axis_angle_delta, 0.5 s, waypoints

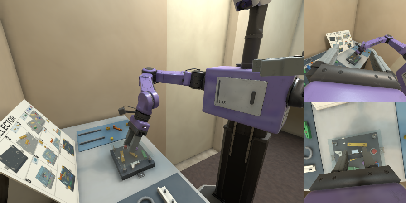R 565 -231 68, 46 -9 -89, -19 -98 0, 43. L 446 145 402, 39 -92 -9, -92 -39 -3, 94. Base. Camera 822 230 429, -61 -73 -31, -76 65 -2

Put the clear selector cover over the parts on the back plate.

right position: 0.0 0.0 -1.6; rotation: 0.04 -1.00 0.08 0.1; gripper: 3.3
left position: -0.1 0.0 0.0
base: 0.0 0.0 0.0
